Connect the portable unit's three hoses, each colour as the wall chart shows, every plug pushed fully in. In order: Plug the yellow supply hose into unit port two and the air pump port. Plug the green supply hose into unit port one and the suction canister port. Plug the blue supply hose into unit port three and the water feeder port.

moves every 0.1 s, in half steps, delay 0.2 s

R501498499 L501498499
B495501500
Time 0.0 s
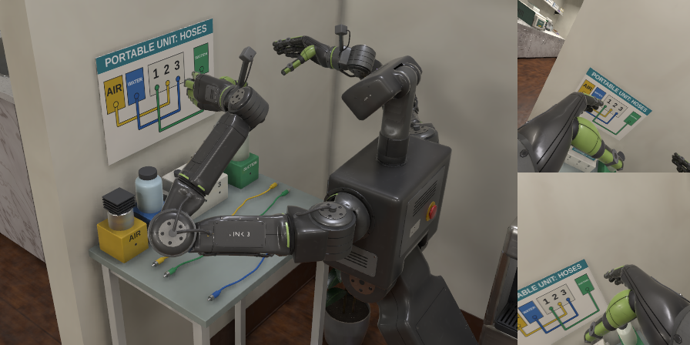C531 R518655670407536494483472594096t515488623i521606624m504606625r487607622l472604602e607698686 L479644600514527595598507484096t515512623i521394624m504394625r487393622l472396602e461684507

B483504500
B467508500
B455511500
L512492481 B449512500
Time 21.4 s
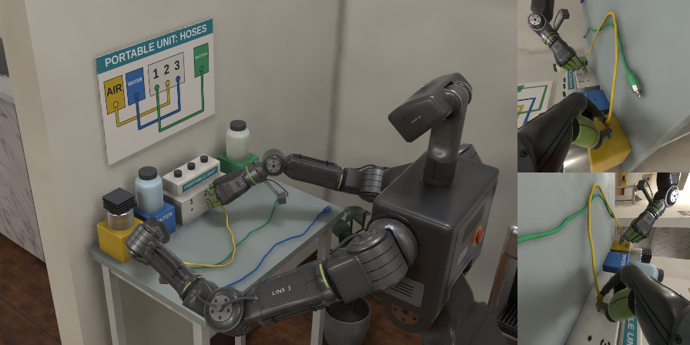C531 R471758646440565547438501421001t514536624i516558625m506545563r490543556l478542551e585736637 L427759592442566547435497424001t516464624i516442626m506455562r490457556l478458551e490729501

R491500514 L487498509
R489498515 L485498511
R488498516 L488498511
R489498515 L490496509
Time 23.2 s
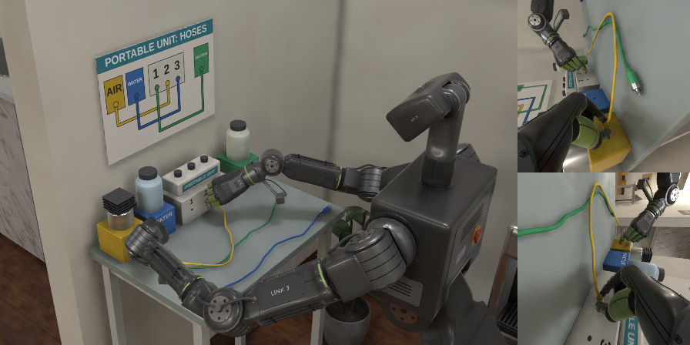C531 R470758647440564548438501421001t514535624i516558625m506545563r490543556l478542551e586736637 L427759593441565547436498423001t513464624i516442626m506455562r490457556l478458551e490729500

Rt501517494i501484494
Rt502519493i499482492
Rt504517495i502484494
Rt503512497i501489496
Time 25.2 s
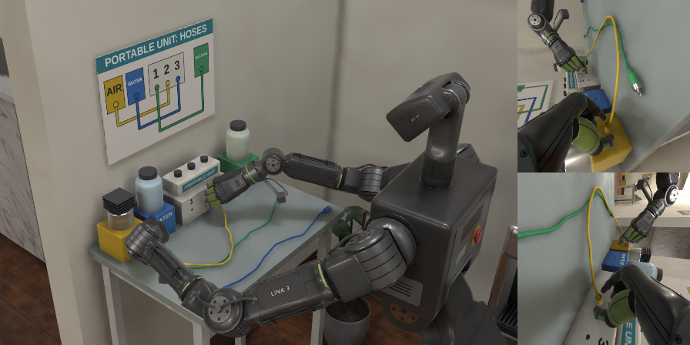C531 R471756647440564548438501422016t515525624i515569626m506543573r490541565l478539558e587736638 L427757592441565547436497423016t515475624i515431625m507458572r490460565l478460558e490729499

R534470493500540500500 L525470483500466500500l501501501
R541470498499548501500l501500501 L528470483503458500500
R549474504499552501500 L531474483504456499500
R556478511500552503500 L529478482504456499500
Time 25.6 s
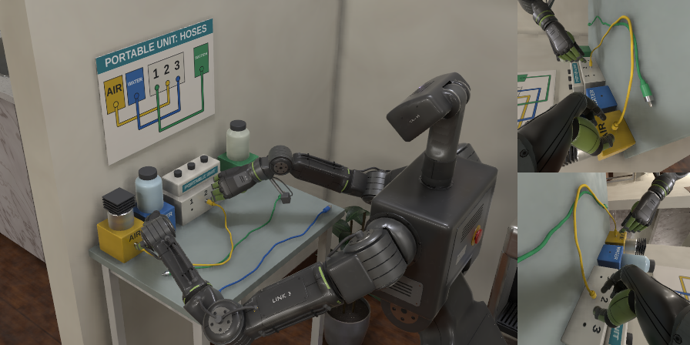C531 R478750646455565561419500441016t515525624i515569626m507543574r490540566l478539559e590740636 L431751588431565533456498410016t515475624i515431625m507457574r490460566l479461559e491730489

R561486517501552501500 L526484481503454500500
R564492523500554500500 L525492480501454499500
R565500527500554500500 L524498481501454499500
R567506529500552500500 L521504481503454500500
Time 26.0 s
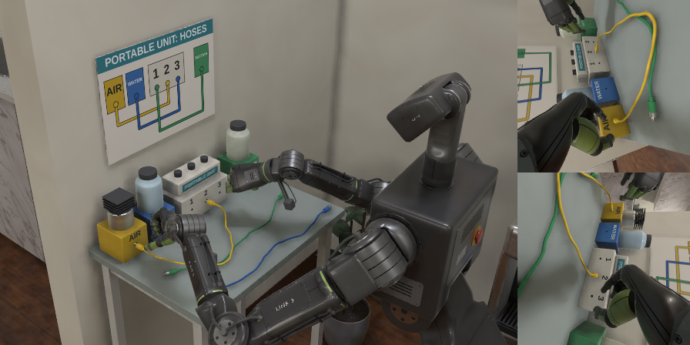C531 R492746650481565574403498476016t515525624i515569626m507543574r490540566l479539560e591746631 L437748583425565510487501401016t515475624i515431625m507457574r490460566l479461559e495735487

R569512534500552500500 L519510483503454500500
R570518539500552500500 L518516484503454500500
R563522537500546500500 L515518487503458500500
R551520532500538500500 L509518489500466500500
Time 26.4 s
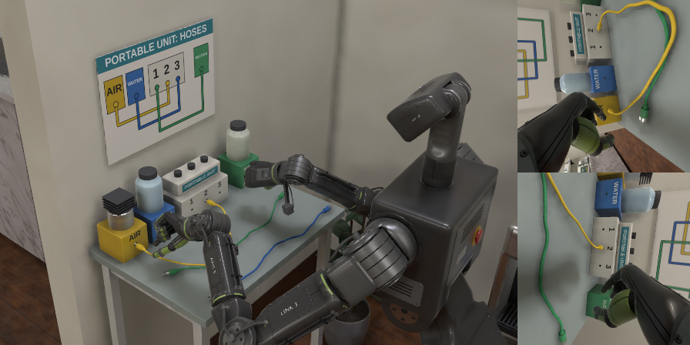C531 R508749657509565575401497515016t515525624i515569626m507543574r490540566l479539560e594750628 L441750578426566486521503402016t515475624i515431625m507457574r490460566l479461559e500743493

R538518527500530500500 L506518492500474500500
R529514520500524500500 L505514493500480500500
R518508511 L503508497
R507502502500504497500
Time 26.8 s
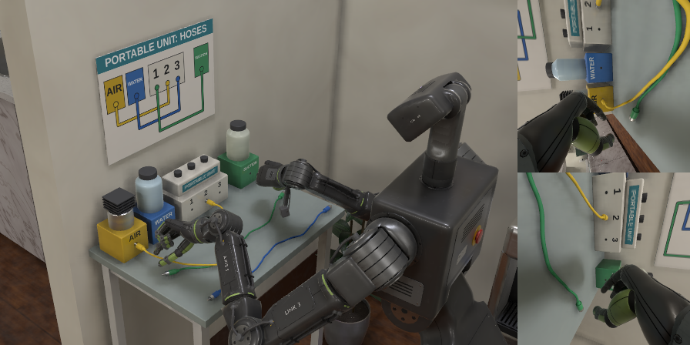C531 R517753663526566571407496537016t515525624i515569626m507543574r490540566l479539560e596752626 L442754575430566472541504409016t515475624i515431625m507457574r490460566l479461559e504747498

L501498499500498500500
R501498499500500500500
L501498499500500500500
R501498501 L501500499
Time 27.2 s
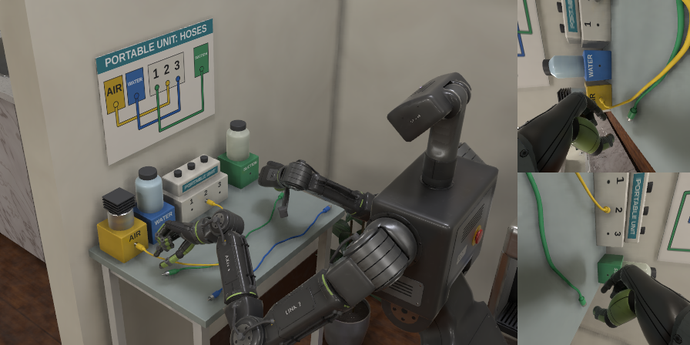C531 R518754664528565570408497539016t515525624i515569626m507543574r490540566l479539560e595752626 L442755575431566470543504410016t515475624i515431625m507457574r490460566l479461559e504747499

R505500512 L497512497
R512502522500502500500 L492528494
R516512529 L496540498497500500500
R516524529501502501500 L506544503
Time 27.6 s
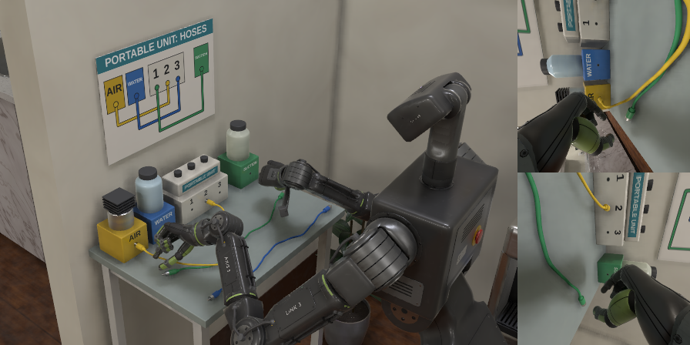C531 R519754666528566570408497540016t515525624i515569626m507543574r490540566l479539560e597752627 L441758575431566470542504410016t515475624i515431625m507457574r490460566l479461559e504748498

R512534522500502503500 L524534511
R508538512 L539520516
R506534503 L540506517
R503528500 L535502514
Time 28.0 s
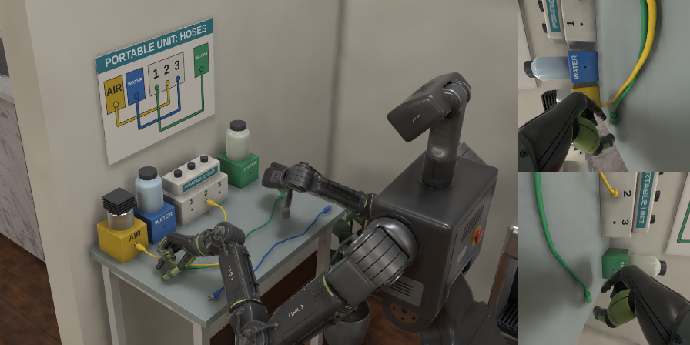C531 R521761671528566570409496541016t515525624i515569626m507543574r490540566l479539560e601754627 L445766577431566470542503410016t515475624i515431625m507457574r490460566l479461559e508751499

R501522499 L521504508500498500500
R500514497 L507510502
R500506497
R501504499
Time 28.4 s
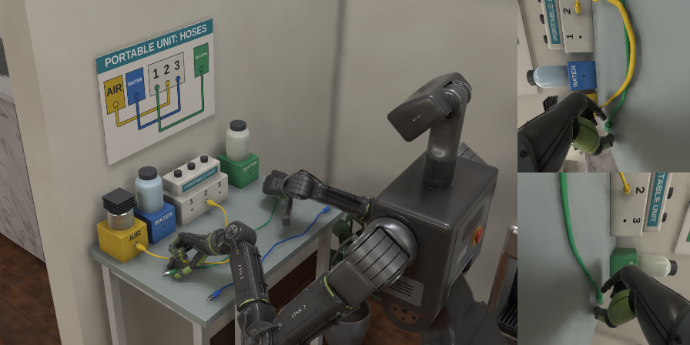C531 R521766671528566570409496541016t514525624i515569626m507543574r490540566l479539560e602755626 L449767579431566469543503410016t514475624i515431625m507457574r490460566l479461559e510752501

Li500501501
Rt503500500 Lt503500501i501501501
Rt504500500
Li501501500
Rt504505501i501494500 L500504500t503495500i501508499
Rt503504501 Lt502494500i500508499
Rt502505500i500493500
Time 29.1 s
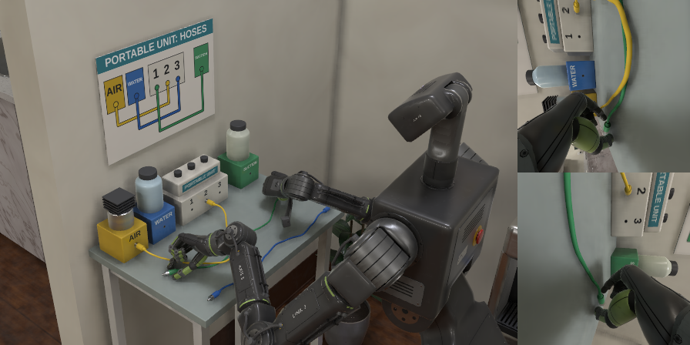C531 R521766671528566570409496541015t513525624i515569626m507543574r490540566l479539560e602755626 L449767579431566469543503410016t513474625i515431626m507457574r490460566l479461559e510752501

Rt502507499i500493499 Lt502494500i501506500
Rt502507499i501492499 Lt502494500
Ri501492500 Lt502494500i501506500
Rt502504500 L502504496t502494500i501507500
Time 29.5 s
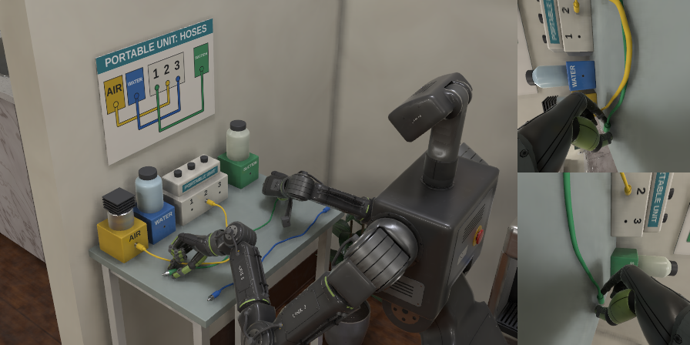C531 R521766671528566570409496541007t513531624i515563626m507543574r490540566l479539560e602755626 L449767579431565469543503410007t513469625i515438626m507457574r490460566l479461559e510752501

Rt501504500i501492499 Li501508499
Rt501501500i501493498 Lt502493498i502509497
Rt502506498i502487496m500500498r500500498l500500499 Lt502487496i502515495m500500498r500500498l500500498
Rt502512496i503483494m500500497r500500497l500500497 Lt503482494i504520493m500500497r500500497
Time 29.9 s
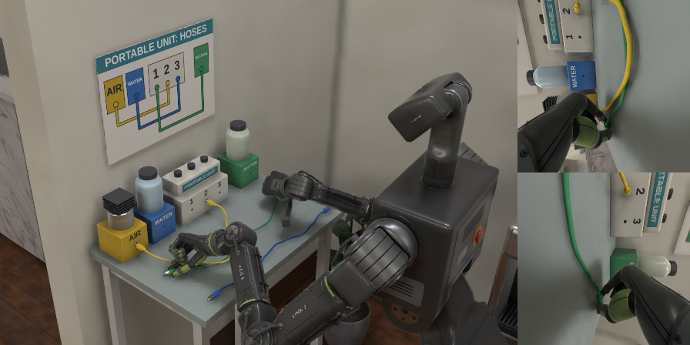C531 R521766671528566570409495541002t514534625i515560627m507543574r490540566l479539560e602755626 L450767579431565469543503410002t514465625i515440627m507457574r490460566l479461559e510752501

Rt502514495i503482493m500500497r500500497 Lt503482494m500500497l501500497
Rt502515495i503482493m500500497r500500497l501500497 Lm500500497r500500497
Rm500500497r500500497 Lm500500497r500500497l501499498
Rm500500497r500500497l501501498 Lm500500497r500500497l500500498
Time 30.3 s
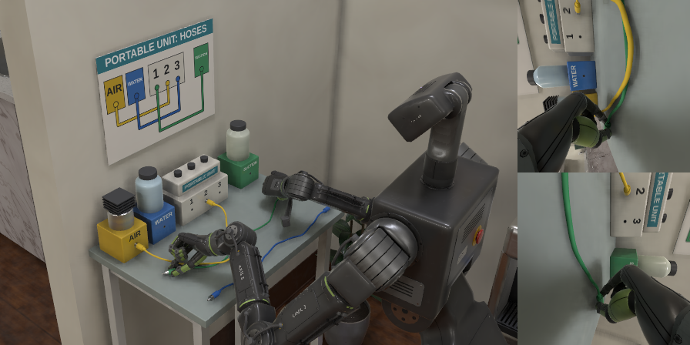C531 R521766671528566570409495541001t514534624i516558626m507543571r490540563l479540557e602755626 L449767579431565469543504410000t514464625i517441627m507457571r490460563l479461557e510752501

Rm500500497r500500497l500500498
Lm500500497r500500497l500500498
R503500500t503517494i504479492m500500497r500501498l500500498 L503508497t503480493i502523491m500500497l500499498
R503488500t504527489i506470486m500500497 L504496499t504471487i504532484m500500497r500499498
R501474499t504530487i506467484r500501498l500501498 L506484500497502497500t505468485i505535482m500499498r500499498l500499499
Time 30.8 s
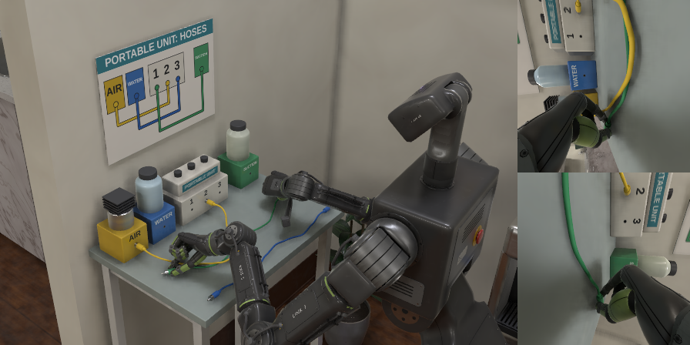C531 R521766671528566570409495541001t514535624i516557626m507544567r490540559l479540554e602755626 L449767579431565470543504410000t514463625i518441627m507456566r490460559l479460554e510752501

R501462499499488499500i503468483m500501498r499501498 L507466507499510499500t505467485m500499498l500499499
R501454499499476499500t506523491i504475489 L512454513499518499500t504474490i504528488r499499498l500499499
R504454502499464499500t506516495i502484494m500501498r500501499l500501499 L521450526499528499500t504483494i503520493m500499498l500499499
R504454504499456499500t506515495i502485494m500501499r500502499 L528450540499536499500i503519493r499499499l500499499
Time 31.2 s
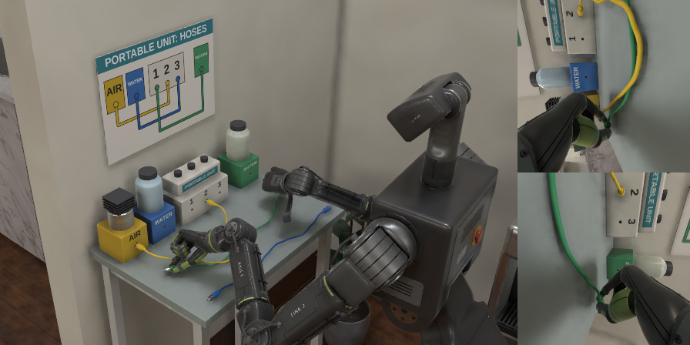C531 R521761671524566571406497535000t512535624i516556626m507544564r490541557l478541552e604753629 L450762580430566472539502408000t513463625i516442627m507455564r490459557l478459552e508751501

R501460507499452499500t505518494i503481493 L533458551499540499500t504483494r500498499
R498468507499450499500t504521492i504478491 L537466558497540500500t504481494i503521492
R495474510499450499500t503524491i505475489 L538474566499540499500t504478492i503523490m500500501
R494478511499450499500t504527489i506472487 L536480567499540499500t504475490i502526488
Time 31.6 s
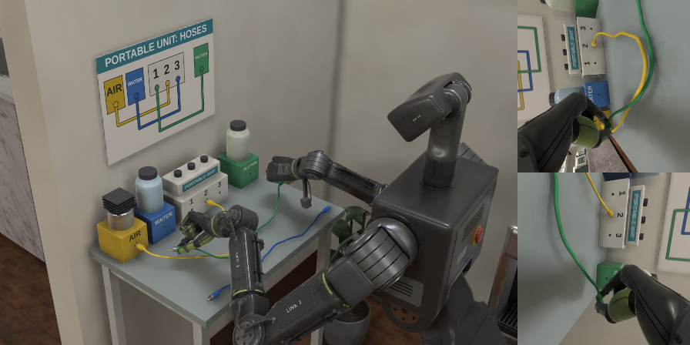C531 R520752672501566575400498503002t515534624i516557626m507545562r490543556l478542551e613749638 L456753590426566491513501401001t513464625i518442627m507455562r490457556l478458551e504746503

R492484512496450498500t504529487i506469484 L535486568499540499500t505471488i505529487
R489488515496452498500t504531486i506468483 L535488571499540499500t505468486i506531485
R488492519497452500500 L529492571499540499500t506466484i506534483
R486496521497450500500 L522496569497542497500
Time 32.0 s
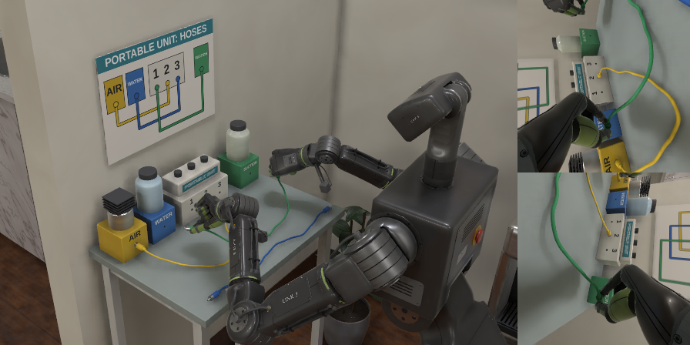C531 R517748675475567570406500466001t515534624i516556626m507545562r490543556l478542551e621740647 L464750607426567512483499401001t513464625i517442627m507455563r490457556l478458551e500742509

R483500520499450499500 L514502563497542497500
R480500523499452499500 L507502556500540497500
R481502520499458499500 L498504542500536497500
R482500516497466500500 L492502529500528497500
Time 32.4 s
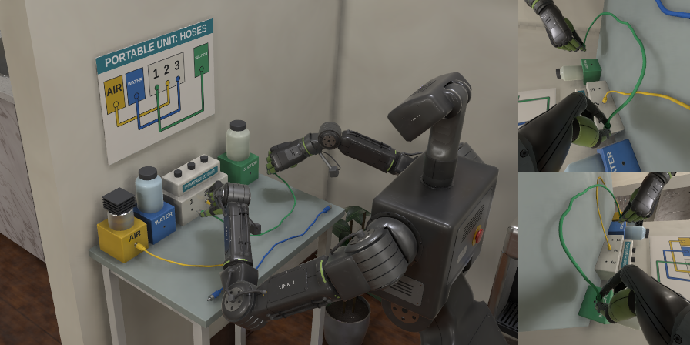C531 R513748679453568556424501435001t514535624i517556626m507545562r490543556l478542551e621732652 L469750623434568532454497411000t512464625i516442627m507455563r490457556l478458551e497735517

R485500511499476501500t506527488i504472486 L491500519501518499500
R488498508500486500500t506520493i503480492 L491500511500512500500t507470487i506531485
R493498504500494500500t505515495i502485494 L494498503t506478491i504523490m500500499
L499498499t506483494i503518493
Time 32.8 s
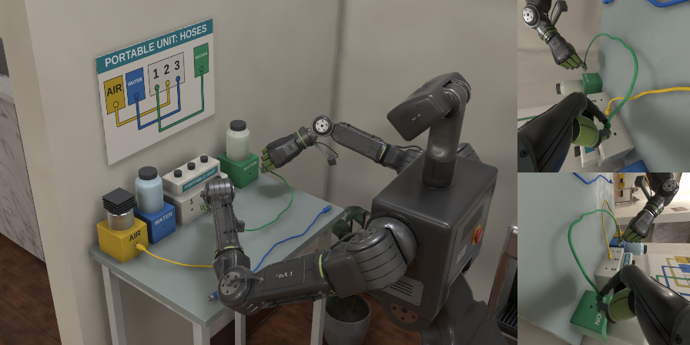C531 R509749682442569543440500420001t514535624i517556626m507545562r490543556l478542551e615730653 L467750630442569543439498421000t512464625i516442627m507455563r490457556l478458551e496731521

L500498497
Rt502515495
Lt503481494
hold
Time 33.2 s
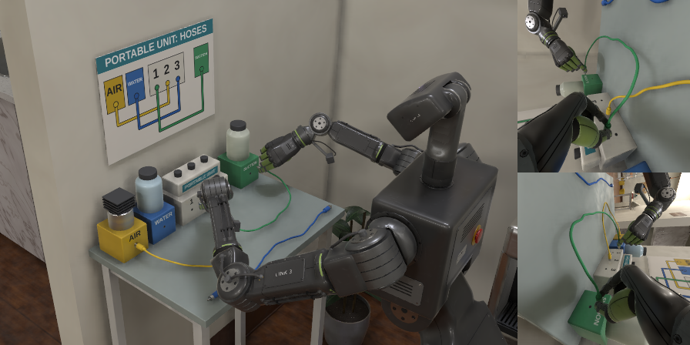C531 R508749683441569542442500419002t516534624i517557626m507545562r490543556l478542551e614730653 L467751630442569544438497422002t514465625i516442627m507455562r490457556l478458551e496731521

R502498496 L499498496
R500498494 L500500494
hold
hold
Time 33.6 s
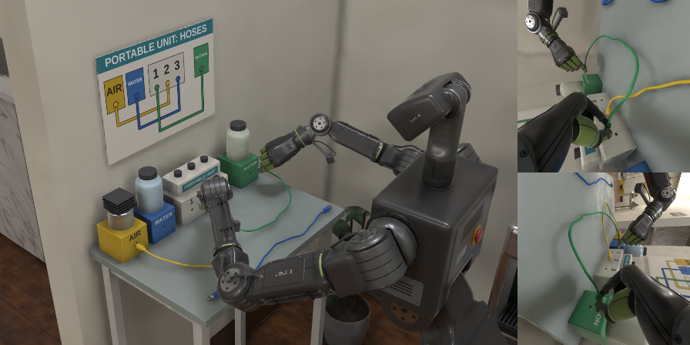C531 R508749683441569542442500419002t516534624i517557626m507545562r490543556l478542551e614730653 L466751630442569544438497422002t514465625i516442627m507455562r490457556l478458551e496731521

hold
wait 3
R499506499 L499506499501500501500t502482494i503517494
R497516500501500501500t502513496i501485495 L496514501t501483494
R494522500 L494520503501502501500i502516494
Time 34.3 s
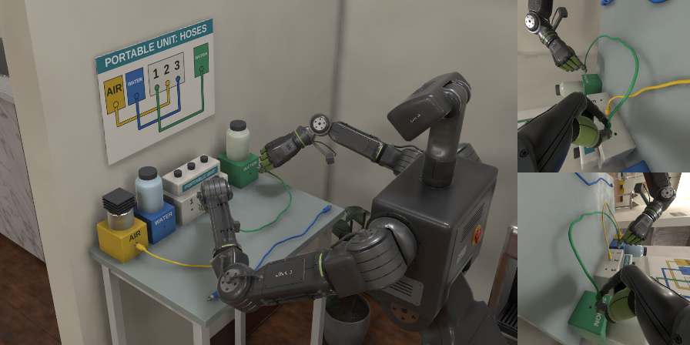C531 R508750683441569542442500419002t516534624i517557626m507545562r490543556l478542551e614730653 L466751630442569544438497422002t514465625i516442627m507455562r490457556l478458551e496731521

R491520502503500503500i501486495 L494520505503502503500t502484495
R490520504503502503500 L493522507503502503500i502516495m500500501
R490520504503502503500 L490518507503502503500
R491514505t501513496 L490510504
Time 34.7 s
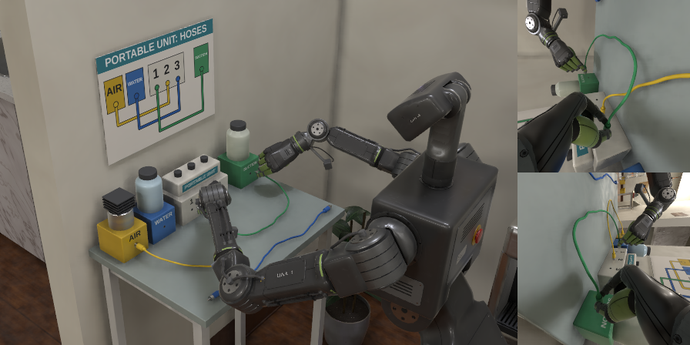C531 R506755684440568543441500419002t516534624i516557626m507545562r490543556l478542551e612732651 L465757632442567545437497423002t513464625i516442627m507455562r490457556l478458551e497732522

R491506505 L491504505t503485495i502516494
R490498504 L491500505
R491496502i502487496 L493498504
R493496504 L494496503
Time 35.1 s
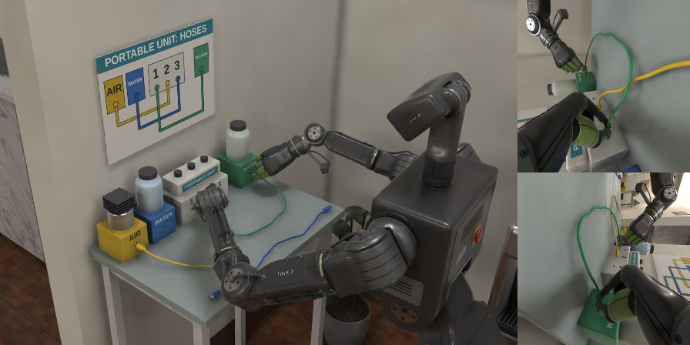C531 R503758685440567544441500419002t516534624i516557626m507545562r490543556l478542551e610732651 L462759633441567546436497423002t513465625i516442627m507455563r490457556l478458551e498732524

R493496504 L491496502t502483494
R493498504 L488496505t501480493i503518493
R493496507i503485495 L486496505t501478492i504520492
R494498505t501516495i503483494 L486498505t500476491i504523491
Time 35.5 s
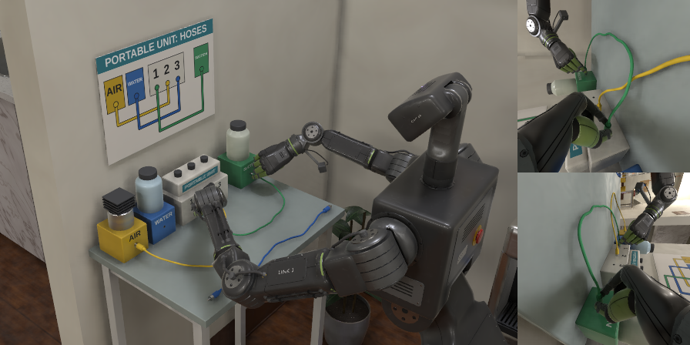C531 R502757686440567544441500419002t516534624i516557627m507545562r490543556l478542551e607732650 L462759634442567546436497423002t515465625i516442626m507454563r490457556l478458551e498731525

Rt501518494i503480492 Lt500474489i503525489
Rt501520493i503478491 L496498504503500500500t501472488i501527488
Rt501522491i504476489 L497496503t502472489
Rt501525490i505474488
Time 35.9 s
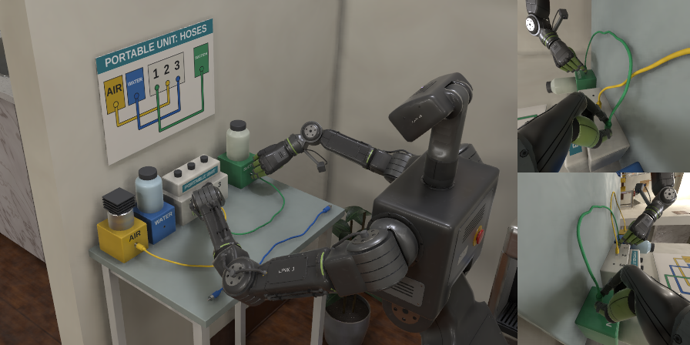C531 R502757687440567544441500419001t516534624i516557626m507545562r490543556l478542551e606731650 L461759634442567546436498423001t514464625i518442627m507454563r490457556l478458551e498731526

Li504528487
R497496503t501524490
R494498505 L494498503
R494498508 L494498505
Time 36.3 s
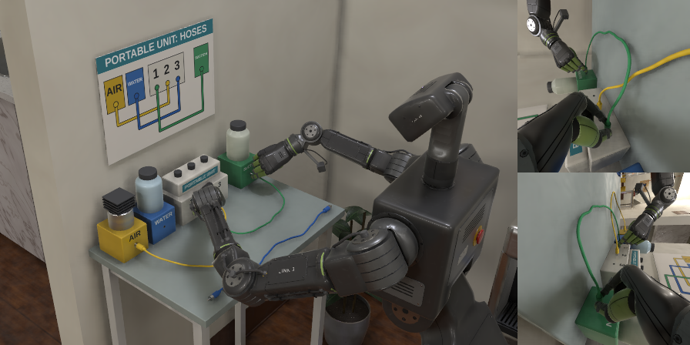C531 R502757687440567544441500419001t516535624i516557626m507545562r490543556l478542551e606731650 L461758635442567546436498423001t514464625i517442627m507454563r490457556l478458551e498731526

R492498510 L491498508
R491498511
R490498512 L488498508
R488498514 L487498509
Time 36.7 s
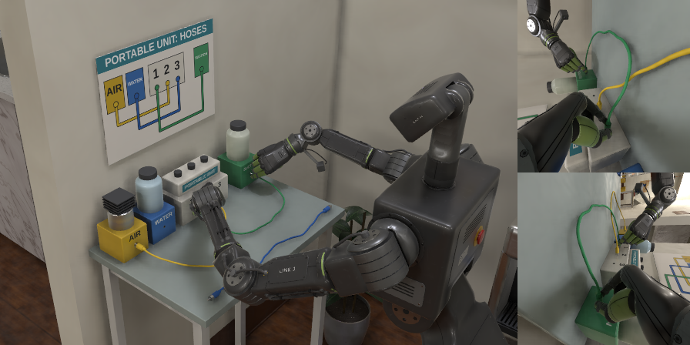C531 R501757687440567543441500419001t517535624i516557626m507545562r490543556l478542551e605731650 L461759635442567546436498423001t515464625i517442627m507454563r490457556l478458551e498730527

R487498515t499523491 L485498508
R487498515 L485498508t499472488
hold
hold
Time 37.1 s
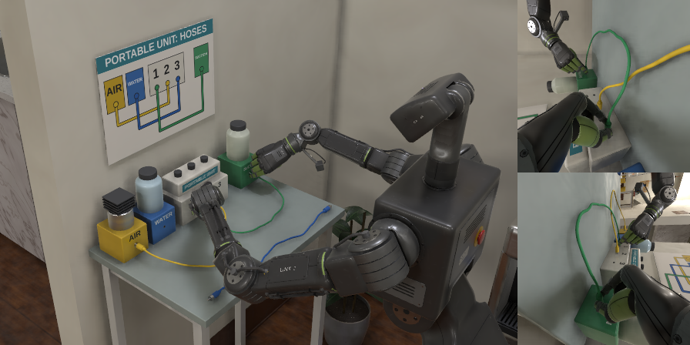C531 R501758688440568543442500419001t517535624i516557626m507545562r490543556l478542551e604730650 L460759635442567546436498423001t516464625i517442627m507454563r490457556l478458551e498730528

L490498507
hold
R493496507 L493498504
R496496504 L496498501
R499498501 L499498499
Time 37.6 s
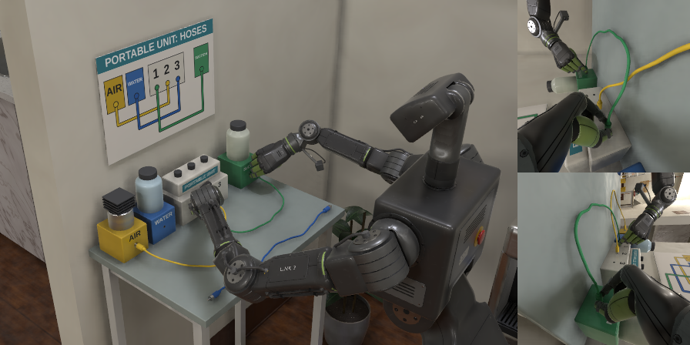C531 R501758688440568543441500419001t517535624i516557626m507545562r490543556l478542551e604730650 L460758635442567546436498423001t515464625i517442627m507454563r490457556l478458551e498730528

R500498497 L500498497
R502496496 L502498496
R505496493 L505498493
hold
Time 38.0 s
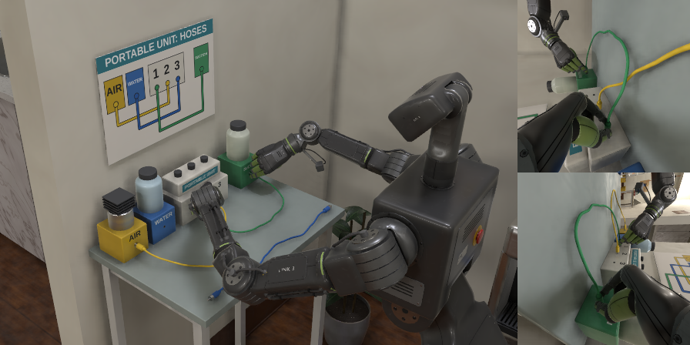C531 R501758688440567544441500419001t516535624i516557626m507545562r490543556l478542551e605731650 L460759635442567546437498423001t514464625i517442627m507454563r490457556l478458551e498731526

Rt498517494i503480492
Rt497510496i502486495
Rt498511496
Rt499513496i503485495
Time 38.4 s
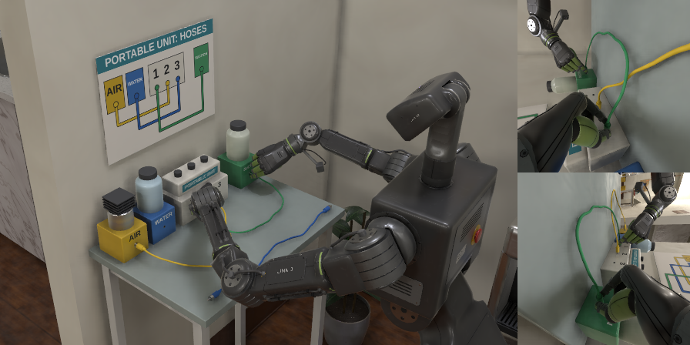C531 R501758688440567544441500419002t514534624i516557626m507545562r490543556l478542551e606732650 L460759635441566546437498423000t512464625i517442627m507454563r490457556l478458551e498731525

Rt500517494i503482493
Rt501520493i504480492
R501496499t500516495i503484494 L502496496t503479492i503521491
Rt500505499i500495499 Lt501493498i501507498
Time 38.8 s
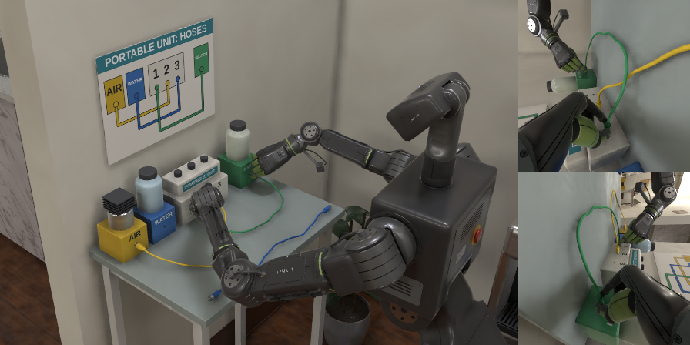C531 R501758687440567544441500419002t514534624i516557626m507545562r490543556l478542551e607732650 L460759635441566546437498423000t511464625i517442627m507454563r490457556l478458551e498731525

Rt501498500i495502500 Lt500501500i500499500
Rt502496500i498503499 Lt500503500i500497500
Rt502494500i499505499 Lt500505500i500495500
Rt502488500i498513498m500499505r500498504l500498504 Lt502512499i499488498m500502503r500502504l500502503
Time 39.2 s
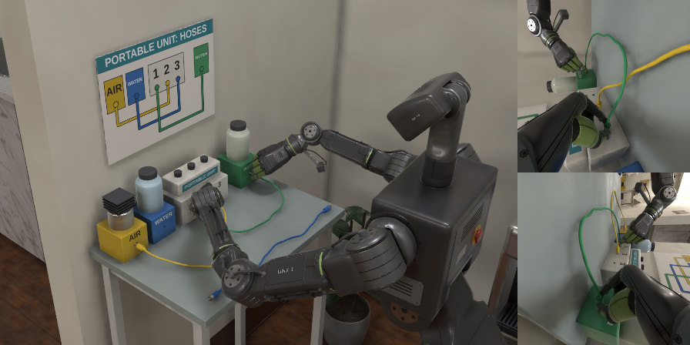C531 R501758687440567544441500419004t512533624i518558627m507545562r490543556l478542551e606732650 L460759635441566546437498423004t511466625i516440627m507454563r490457556l478458551e498731525

Rt501493500i498511499m500499504r500499504l500499503 Lt503509500i499491499m500501504l500501503
Rt501498500i499506499m500498507r500498507l501498506 Lt503505500i499495499m500500505r500502507l501502505
Ri499500500m500499507 Lt502500500i499500500m500500506r500500504l501501503
Rr500500504l500500503 Li500501500m499500506r500500502l500500502
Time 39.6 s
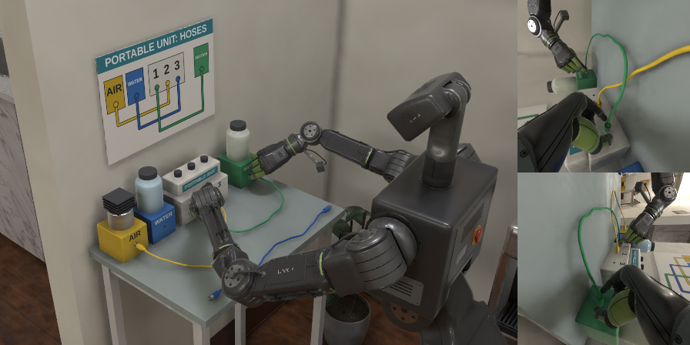C531 R501758688440567544441500419018t515523624i515570625m507544566r490541559l478540554e606731650 L460759635441566547436498423018t513476625i515430625m507456566r490459559l478459554e498731525

Rm500500502r500500502l500500502 Lm500501504r500500502l500500502
Rm499500502r500500502l500500502 Li500501500m500500503
R502494496 L502494496m500500502r500500502
R506486492r500500501 L506486492r500500502l500500502
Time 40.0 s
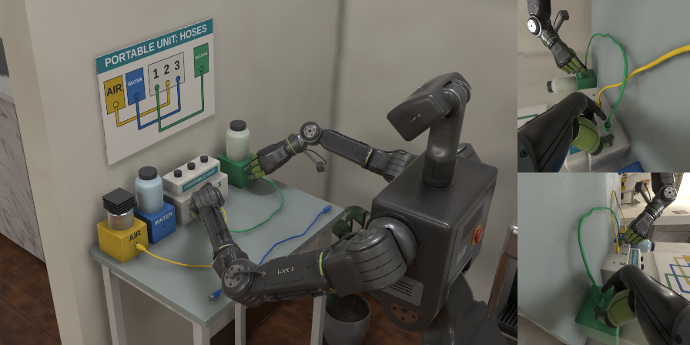C531 R501758688440567544441500419016t515525624i515569625m507543572r490541564l478539558e606731650 L460759635441566547436498423017t515475624i515431625m506456573r490459563l478460557e498731525

R513478488501502499500m500501501 L512478486500498500500
R521472484501516499500 L517474480500484500500r500501501
R522472477500532500500 L520472474500470500500l501501501
R530474470500544500500 L524472462501458499500
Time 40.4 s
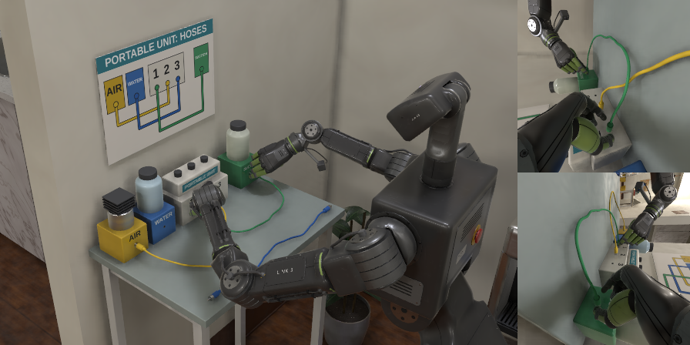C531 R503755686441567546439501421016t515525624i515569625m506543574r490541566l478539559e611732651 L462756633440566545438498422017t515475624i515431625m506456574r490459565l478460559e497732522

R536474462500552500500 L526470449503448500500
R540474458499556501500 L527474438503444500500
R545478457499556501500 L526478430504442499500
R550484457500558503500 L525484423504442499500
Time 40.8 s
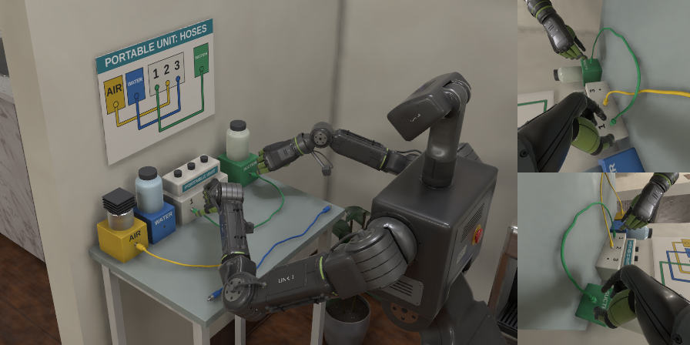C531 R510749680460567562416501445016t515525624i515569625m506544574r490541566l478539559e620734651 L466750623429566524467499406017t515475624i515431625m506456574r490460566l479461560e500739518

R554490456501560501500 L525488418501442499500
R556494455500560500500 L526496409501442499500
R559496455500558500500 L524500405501442499500
R562504452500558500500 L523506403500444500500
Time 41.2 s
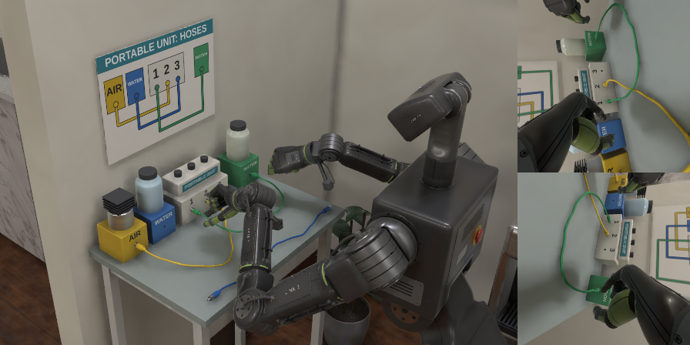C531 R523747672488567573401498485016t515525624i515569625m506544574r490541566l478539559e620743644 L471747605426567495509502400017t515475624i515431625m506456574r490460566l479461560e507747516

R563508453500558500500 L522510402499444499500
R563514453499558499500 L520516400499446499500
R563518453500558497500 L517518403499448499500
R554520459500552497500e468532453 L513518413500454500500e532528485
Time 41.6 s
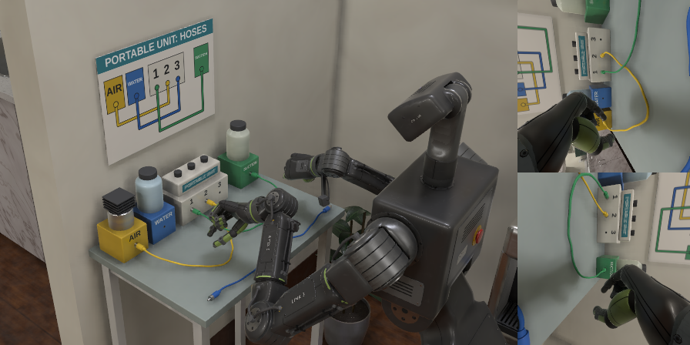C531 R537748662517567572404496527016t515525624i515569625m506544574r490541566l478539559e616751636 L476749583434568467548504412017t515475624i515431625m506456574r490460566l479461560e513752512

R546520464499544499500e473536443 L511518425500460500500e535528487
R537518472499534499500e479534444 L508518441499468499500
R526512481500526497500e483530443 L506512456499478499500
R515508489500516497500e488518460 L503506476499488499500
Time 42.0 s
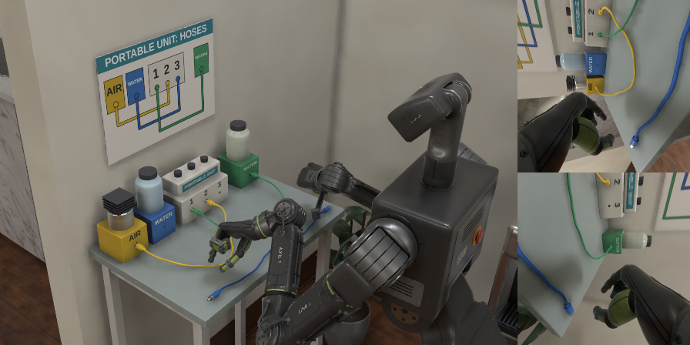C531 R549752654541569560419496559016t515525624i515569625m506544574r490541566l478539559e611758625 L479753565448568449573505432017t515475624i515431625m506456574r490460566l479461560e519758508

Re494506484
R501500499500500497500
L503500500
R503500500 L501500499
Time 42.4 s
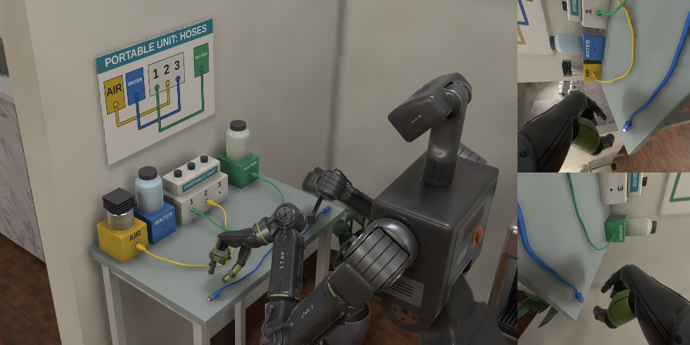C531 R552754652547568556425497567016t515525624i515569625m506544574r490541566l478539559e610760620 L480754561453569445578504438017t515475624i515431625m506456574r490460566l479461560e519758507

R507510502500496500500e516510485 L498508491e515510492
R513520505499492501500e531520472 L494520484497502500500e528518483
R513532502e536522462 L495534486e528518477
R508540500501496501500e533522456 L498542491
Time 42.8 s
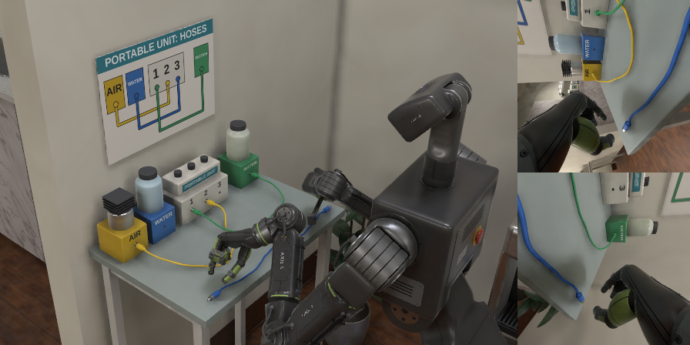C531 R553755652546568557424497565016t515525624i515569625m506544574r490541566l478539559e613762617 L479756560453568444578503438017t515475624i515431625m506456574r490460566l479461560e522760506

R503540500e523520454 L499540496
R500532500e513516458 L500532497500502500500e520512487
R500522497e510510472 L501522499e520510492
R503516497 L501516499
